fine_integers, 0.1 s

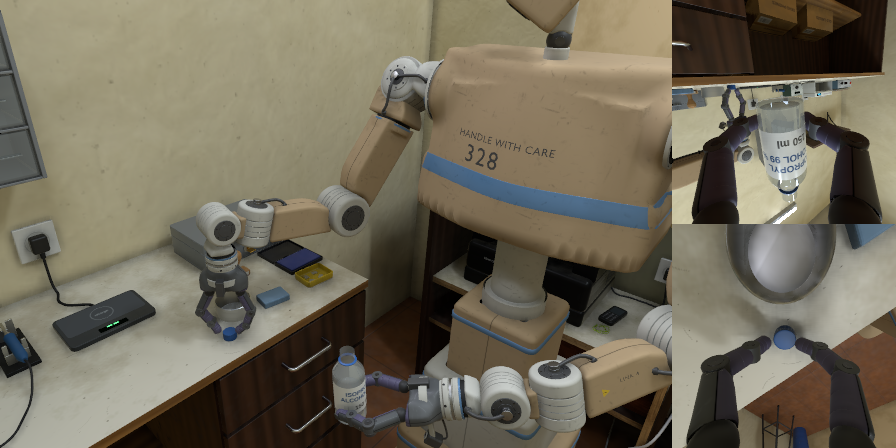R 447 -391 806, 2 -1 -100, -70 71 -2, 27, tips 0 -23 144, 0 21 145. L 450 -59 844, 53 -81 -24, 84 54 5, 38, tips 0 25 144, 0 -29 146. Camera 864 320 1431, -64 -63 -44, -70 72 0
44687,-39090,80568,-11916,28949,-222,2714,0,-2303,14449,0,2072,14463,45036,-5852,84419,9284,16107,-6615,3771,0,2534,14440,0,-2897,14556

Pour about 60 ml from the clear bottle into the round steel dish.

44731,-38896,82291,-11631,28441,-942,430,0,-1928,14230,0,1179,14079,45008,-5836,84446,9284,16108,-6612,2292,0,-1130,12613,0,2686,10864
